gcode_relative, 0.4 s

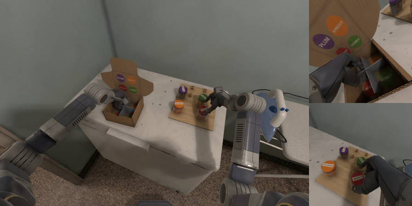R 564 -260 104, 12 40 -91, 96 -28 0, 42, tips 15 8 125, 15 85 126, 6 44 74, -10 40 66, -21 39 59. L 604 182 59, 4 4 -100, -96 29 -2, 17, tips 15 -31 124, 24 -63 126, 6 -63 125, -10 -40 66, -22 -39 59. Base. Head 0 49. Camera 112 0 658, 65 0 -76, 0 -100 0

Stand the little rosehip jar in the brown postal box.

T1 G91 G1 X0.3 Y-0.4 Z-24.2 A0.0 B0.3 C0.0 S40.0
T1 M100 (thumb) 0.0 1.0 0.0
T2 G91 G1 X-4.3 Y33.5 Z44.4 A-3.0 B-0.8 C-0.2 S17.6
